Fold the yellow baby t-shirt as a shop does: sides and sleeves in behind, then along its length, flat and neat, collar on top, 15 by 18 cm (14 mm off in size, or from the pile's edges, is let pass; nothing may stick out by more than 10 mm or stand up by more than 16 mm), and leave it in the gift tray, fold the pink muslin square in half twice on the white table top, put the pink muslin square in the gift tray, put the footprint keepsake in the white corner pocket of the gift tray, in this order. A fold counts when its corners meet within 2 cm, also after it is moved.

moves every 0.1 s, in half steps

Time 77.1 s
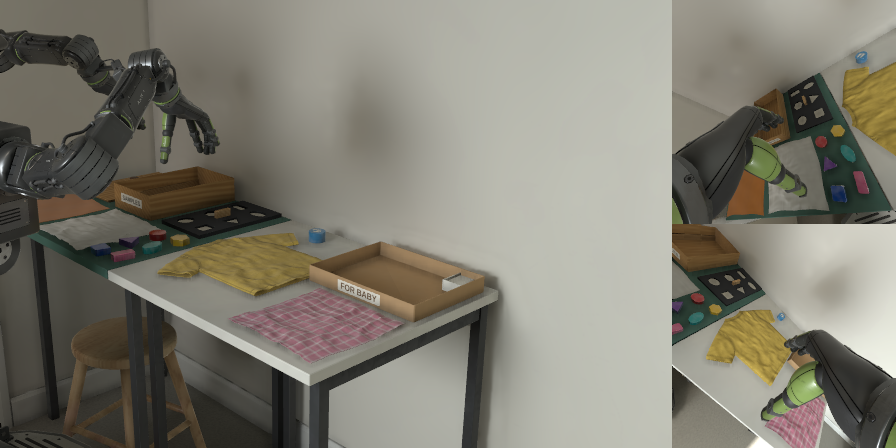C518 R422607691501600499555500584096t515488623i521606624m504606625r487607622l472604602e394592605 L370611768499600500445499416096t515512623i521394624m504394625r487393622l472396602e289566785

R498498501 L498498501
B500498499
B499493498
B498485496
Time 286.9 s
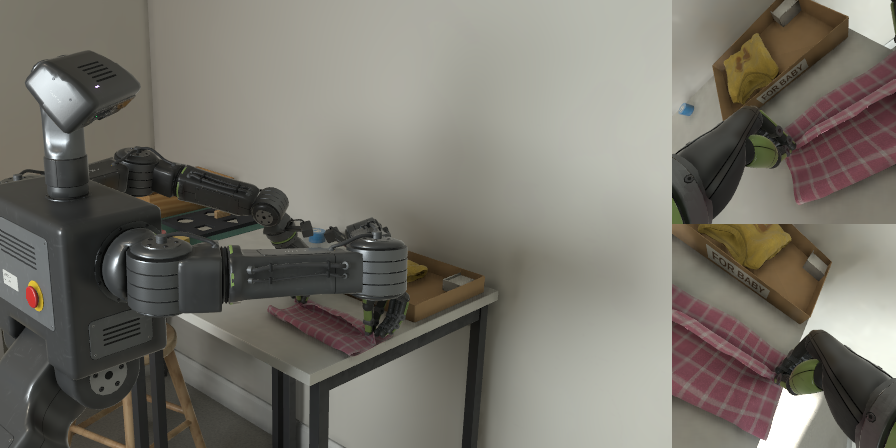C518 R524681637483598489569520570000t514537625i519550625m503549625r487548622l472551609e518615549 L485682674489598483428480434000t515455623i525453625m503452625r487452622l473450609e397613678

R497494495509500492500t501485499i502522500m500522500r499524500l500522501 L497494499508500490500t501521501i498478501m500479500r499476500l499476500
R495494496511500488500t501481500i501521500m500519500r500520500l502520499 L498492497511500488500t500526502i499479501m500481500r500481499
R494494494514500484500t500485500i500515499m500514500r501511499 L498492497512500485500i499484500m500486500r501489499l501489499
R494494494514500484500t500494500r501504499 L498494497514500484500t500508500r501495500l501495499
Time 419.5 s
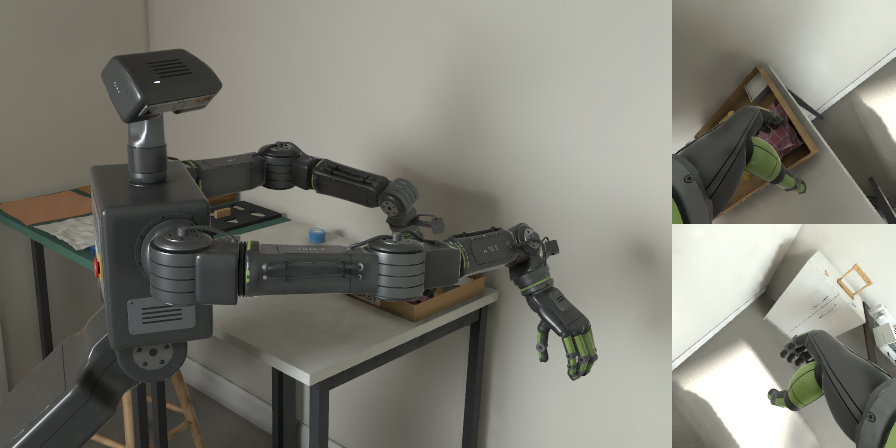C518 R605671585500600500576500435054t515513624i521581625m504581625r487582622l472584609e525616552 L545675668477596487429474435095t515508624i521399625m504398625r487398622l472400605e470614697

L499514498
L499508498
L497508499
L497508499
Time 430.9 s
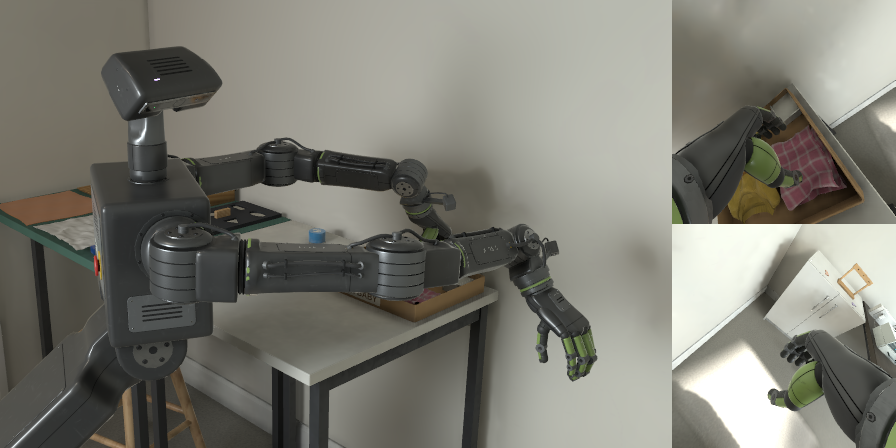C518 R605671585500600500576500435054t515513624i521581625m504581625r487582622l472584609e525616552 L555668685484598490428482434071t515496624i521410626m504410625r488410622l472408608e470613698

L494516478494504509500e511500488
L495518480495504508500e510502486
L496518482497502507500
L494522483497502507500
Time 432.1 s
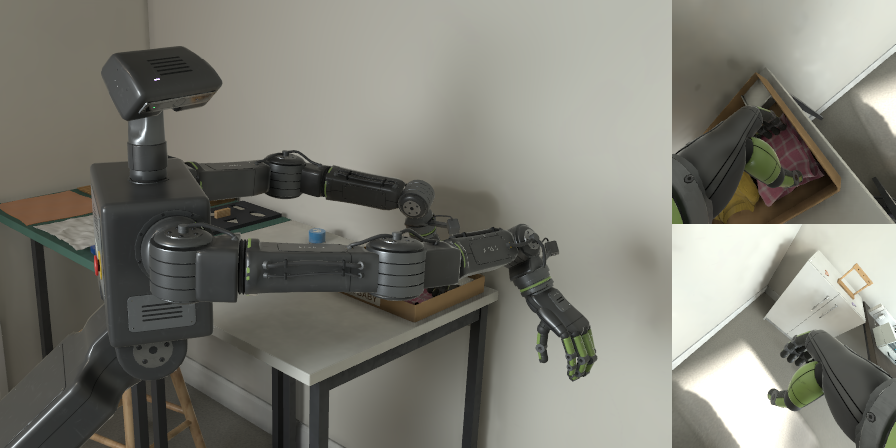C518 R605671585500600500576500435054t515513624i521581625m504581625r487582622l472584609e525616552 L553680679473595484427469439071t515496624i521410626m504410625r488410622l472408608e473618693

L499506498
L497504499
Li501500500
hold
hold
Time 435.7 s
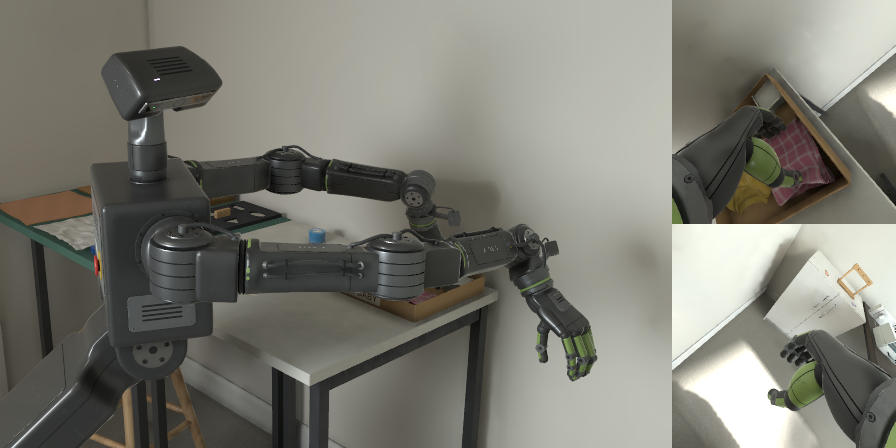C518 R605671585500600500576500435054t515513624i521581625m504581625r487582622l472584609e525616552 L552674682470595487428469437070t515496624i521410625m504411625r488410622l472408608e474615693

L502504499
L503506498501502502500
L503508498501502502500
L502510496504502502500
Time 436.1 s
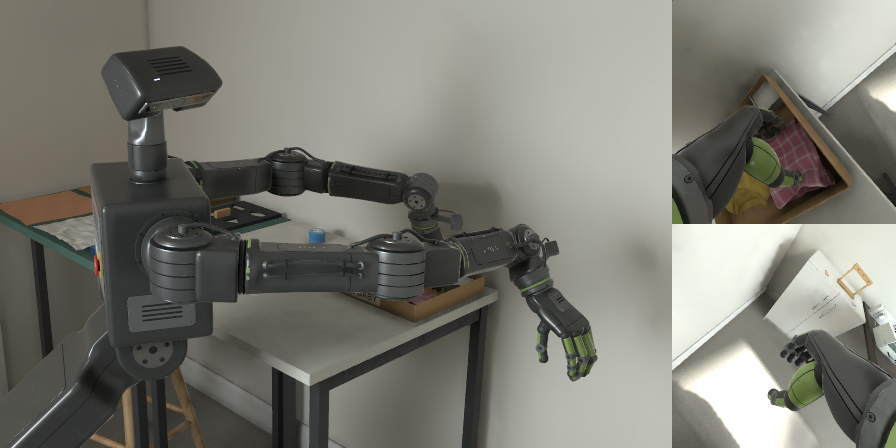C518 R605671585500600500576500435054t515513624i521581625m504581625r487582622l472584609e525616552 L553676681469594489428469438070t515496624i521410625m504411625r488410622l472408608e475616691

L502512499
L500512500504500502500
L499510498
L498510497
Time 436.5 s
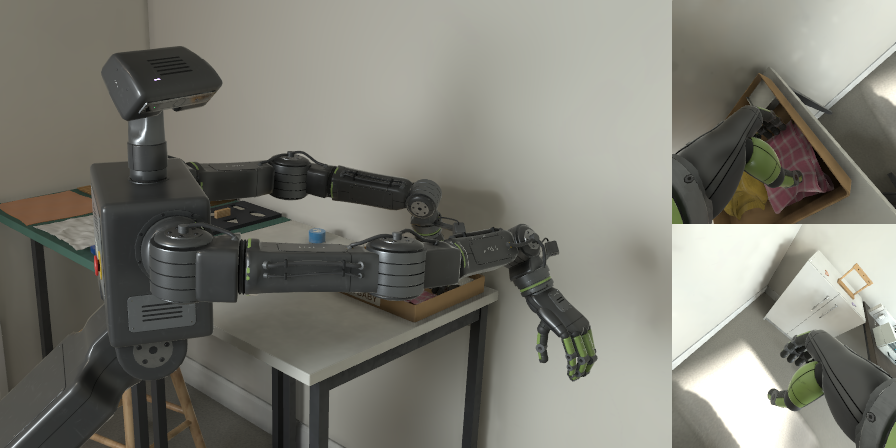C518 R605671585500600500576500435054t515513624i521581625m504581625r487582622l472584609e525616552 L554679681467594491429469437070t515496624i521410625m504411625r488410622l472408608e477617689

L497510499
L498508501
L498504501
L497504499i501499500
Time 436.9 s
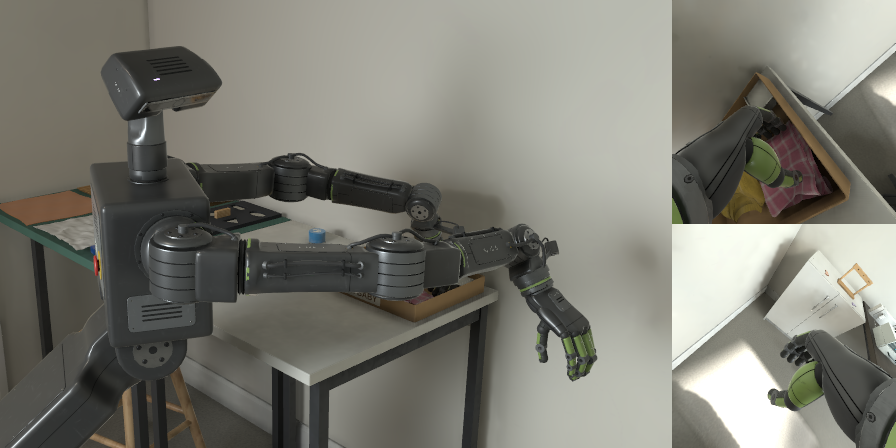C518 R605671585500600500576500435054t515513624i521581625m504581625r487582622l472584609e525616552 L554681681468594492428470437070t515496624i520412625m504411625r488410622l472408608e477618689

hold
hold
L496504498i501498500
L493504497
L491504494499502503500i501497500e501498497
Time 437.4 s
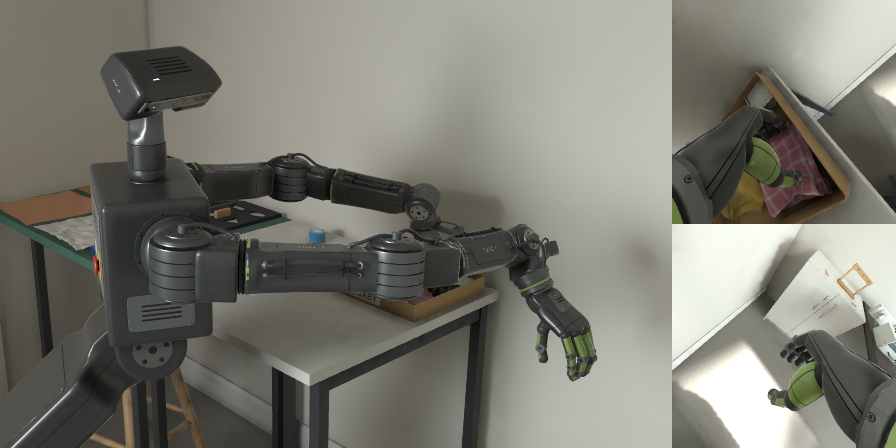C518 R605671585500600500576500435054t515513624i521581625m504581625r487582622l472584609e525616552 L553681681468594492428470437070t515496624i520411625m504411625r488410622l472408608e477618689

L491504494e501498497
L492504491e499500498
L490504492i502500500
L491504494
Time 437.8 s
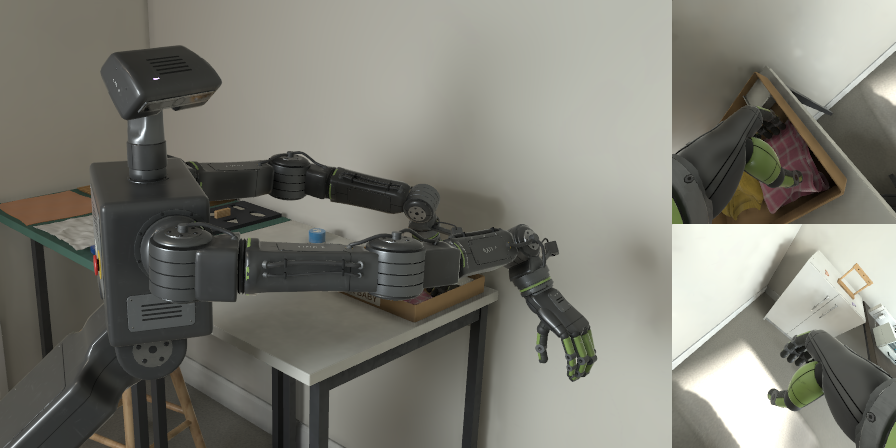C518 R605671585500600500576500435054t515513624i521581625m504581625r487582622l472584609e525616552 L553680680468594492428470437071t515496624i521409625m504411625r488410622l472408608e476617689

L491504494
Li501501501
hold
Li501502501
Li501502500
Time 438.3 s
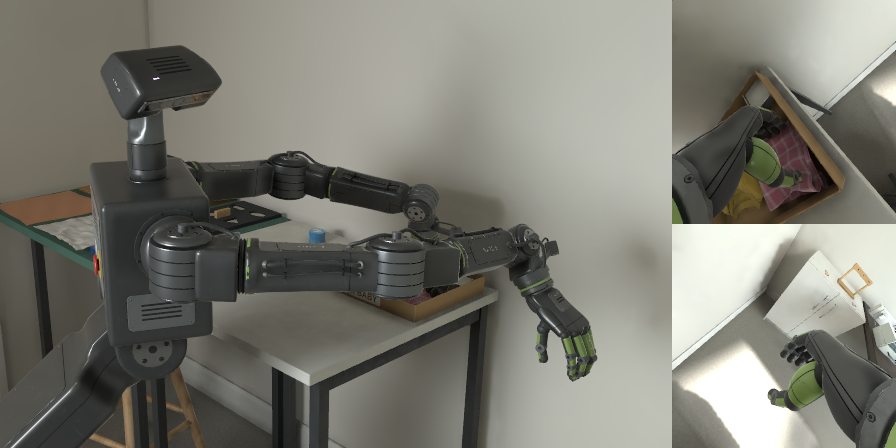C518 R605671585500600500576500435054t515513624i521581625m504581625r487582622l472584609e525616552 L552680679468594492428470437071t515496624i522410626m504411625r488410622l472408608e476617690

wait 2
L495498496i500501500
L495490496
L496480498
L497474499
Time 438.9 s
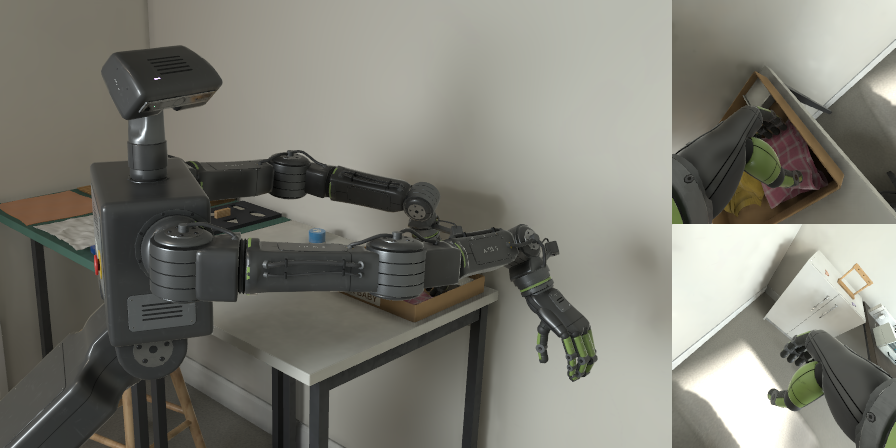C518 R605671585500600500576500435054t515513624i521581625m504581625r487582622l472584609e525616552 L552679679467594492428469438070t515496624i522411625m504411625r488410622l472408608e476617690

L496474500i499500500
L497474502501498497500i499499500
L499474506501498494500
L499476510502498492500
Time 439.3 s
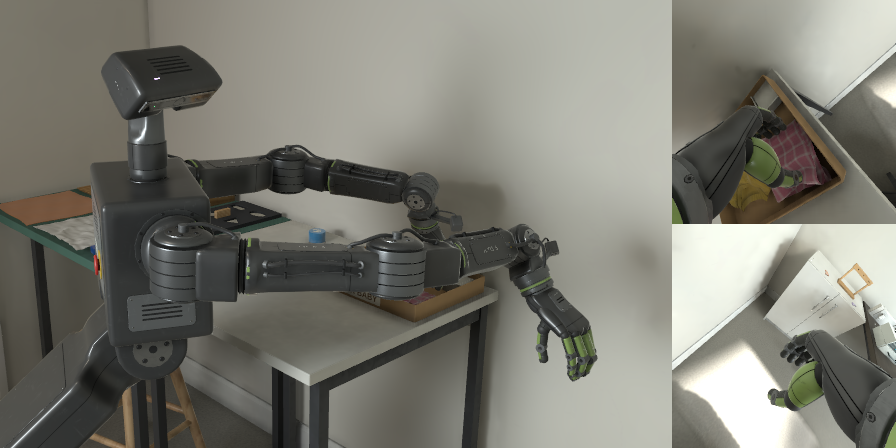C518 R605671585500600500576500435054t515513624i521581625m504581625r487582622l472584609e525615552 L552674679468594492428470437070t515496624i521411625m504411625r488410622l472408608e475614691

L500476519503498489500
L502476527503498486500
L504478533504498488500
L502482534504496488500
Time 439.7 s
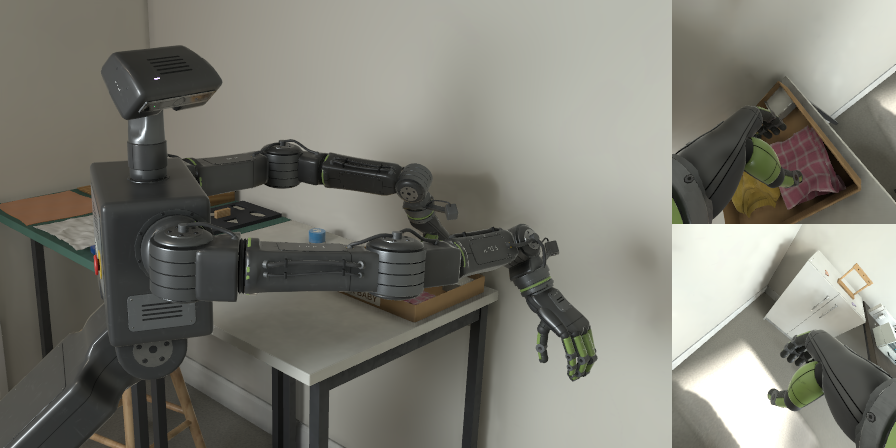C518 R605671585500600500576500435054t515513624i521581625m504581625r487582622l472584609e525615552 L553669685477597494427479435070t515496624i521410625m504411625r488410622l472408608e472613695

L503486531504496488500
Re499500506 L502488529503496489500e488492515
L502488527503498489500
L502488527503498489500
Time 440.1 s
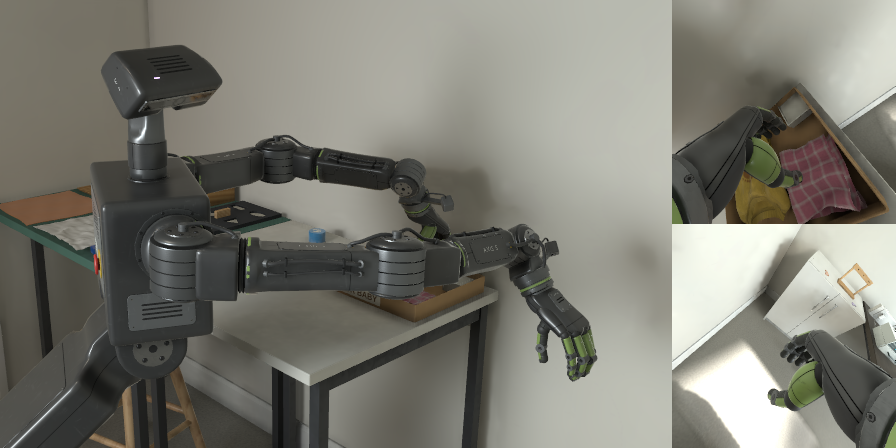C518 R605671585500600500576500435054t515513624i521581625m504581625r487582622l472584609e525615552 L555667692486599496427487433070t515496624i521410625m504411625r488410622l472408608e469611699

L502490527503496489500
L501492528504496491500
L502494527504498491500
L503494524504498491500
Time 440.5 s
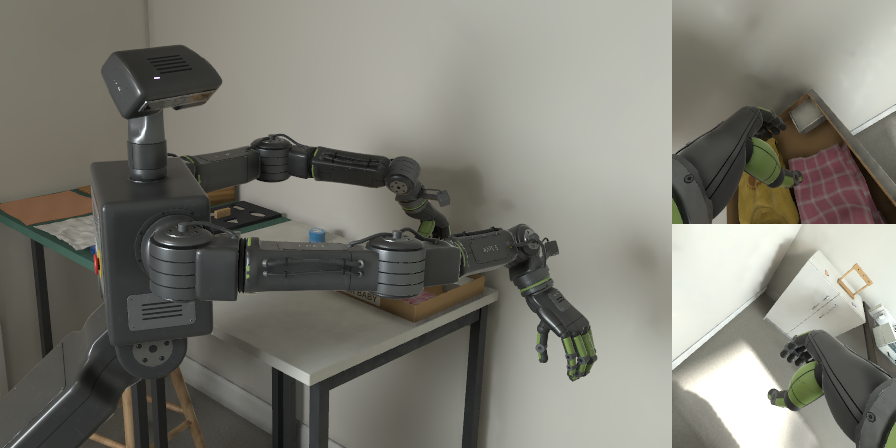C518 R605671585500600500576500435054t515513624i521581625m504581625r487582622l472584609e525615552 L556666698493600498428494431070t515496624i521410625m504411625r488410622l472408608e466611702

L502494522502496492500
L501496521503498493500
L500496519503498493500
L501496516501498494500
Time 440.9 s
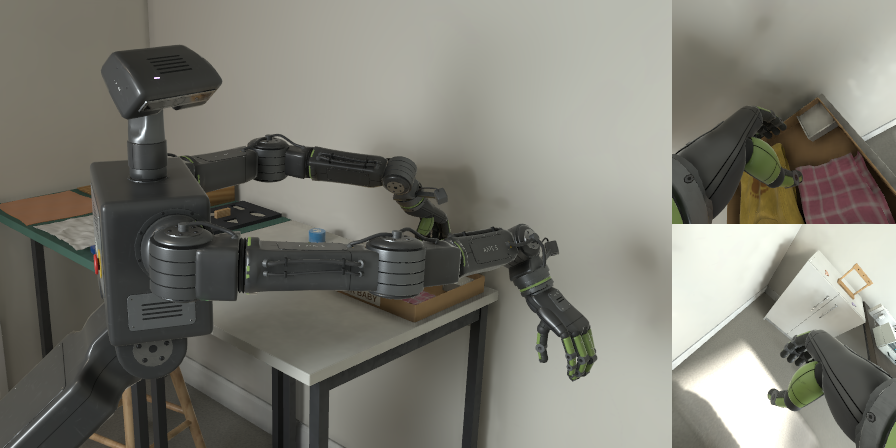C518 R605671585500600500576500435054t515513624i521581625m504581625r487582622l472584609e525615552 L557665703499600500429499429070t515496624i521410625m504411625r488410622l472408608e464612704

hold
hold
L499498498
hold
L497498499r500502500l500502501
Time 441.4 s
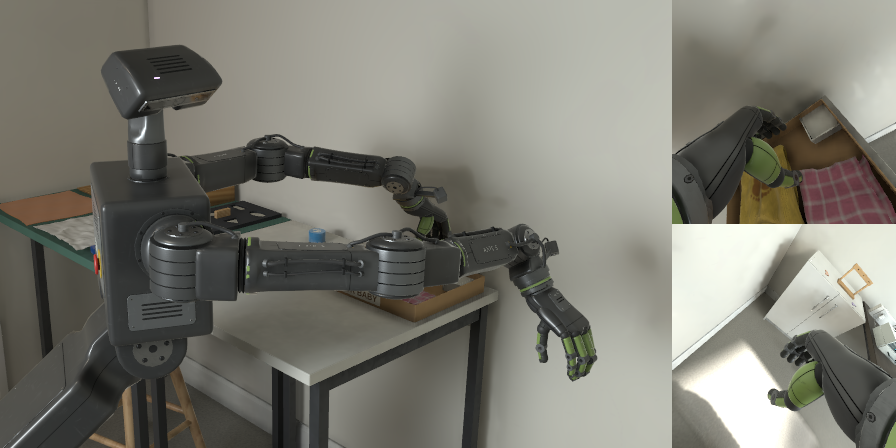C518 R605671585500600500576500435054t515513624i521581625m504581625r487582622l472584609e525615552 L557665704500600500430500429070t515496624i521410625m504411625r488410622l472408608e464612704

L490496506t500495500i500502500m500501500
L482494513502500499500t500498500m500502500
L478492518t500495500i500503500
L476492522502498499500t500501500i500501500
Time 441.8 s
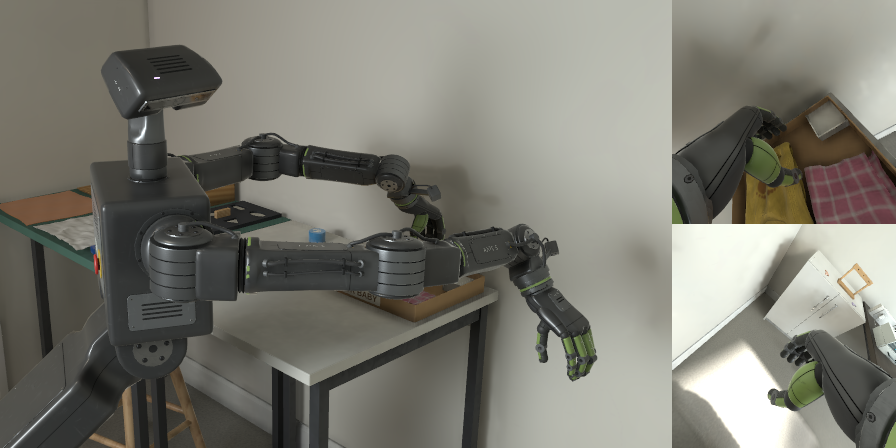C518 R605671585500600500576500435054t515513624i521581625m504581625r487582622l472584609e525615552 L554664707500600501430501429066t515493624i521413625m504412625r488412622l472410609e461612707

L474492526502498499500t500501500
Re499500506 L470492528502498499500e474492519
L469490529503500498500
L468490532503500498500
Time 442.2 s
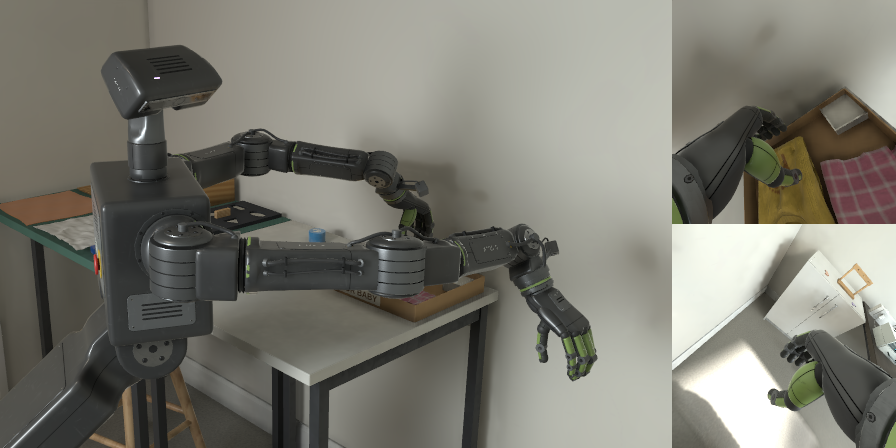C518 R605671585500600500576500435054t515513624i521581625m504581625r487582622l472584609e525615552 L548663714502600503430503428066t515494624i521413625m504412625r488412622l472410609e454611711

L464490534502498499500
L463492535502498499500
L460492539503498498500
L459494540503498498500
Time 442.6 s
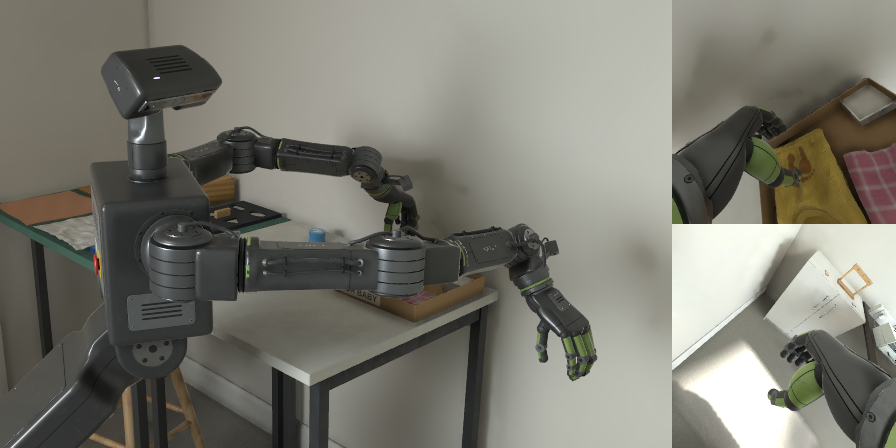C518 R605671585500600500576500435054t515513624i521581625m504581625r487582622l472584609e525615552 L541662722503600505431505427066t515494624i521413625m504412625r488412622l472410609e446611716

L459494540503498498500
L458496542
L456498544502498499500
L456498544503498498500e456494513
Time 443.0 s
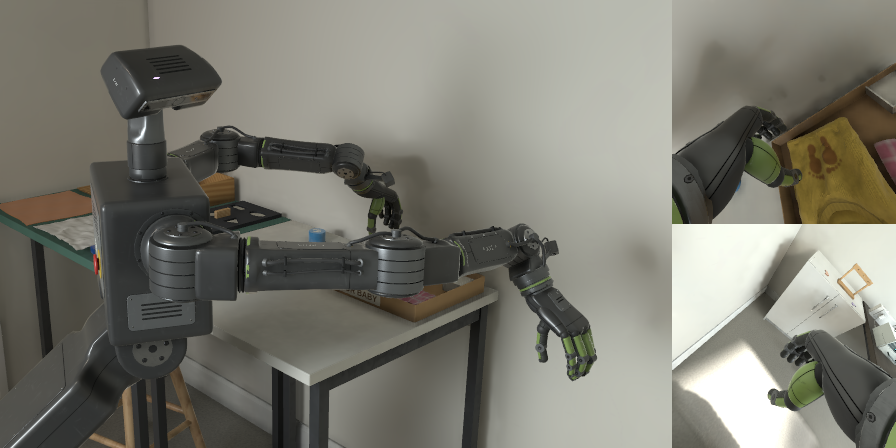C518 R605671585500600500576500435054t515513624i521581625m504581625r487582622l472584609e525615552 L531661733504600507433508426066t515494624i521413625m504412625r488412622l472410609e436611720

L455496545503498498500
L453496546504496500500
L453498546
L453500546502498499500
